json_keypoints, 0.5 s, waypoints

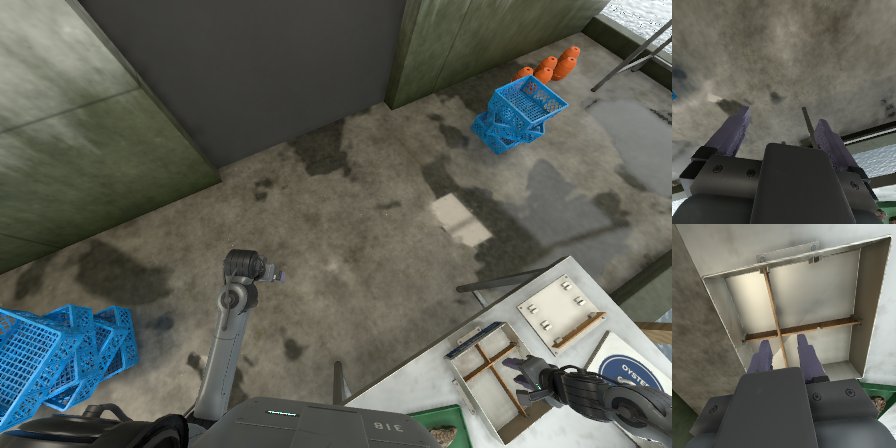R 110 -528 104, 0 0 -100, -83 -56 0, 38. L 304 246 109, 0 0 -100, 0 -100 0, 94. Base. Camera 216 6 869, 37 4 -93, 10 -100 0
{"right": {"points": [110.0, -528.0, 224.0, 134.3, -512.4, 104.0, 86.6, -544.6, 104.0]}, "left": {"points": [304.1, 245.9, 228.9, 304.0, 188.8, 109.0, 304.0, 302.8, 108.9]}, "base": [0.0, 0.0, 0.000]}

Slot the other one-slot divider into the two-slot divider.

{"right": {"points": [180.7, -702.0, 224.1, 205.9, -685.7, 104.0, 156.0, -719.5, 104.1]}, "left": {"points": [304.2, 246.0, 229.1, 304.2, 189.0, 109.1, 304.2, 303.0, 109.1]}, "base": [-0.1, -0.1, 0.000]}
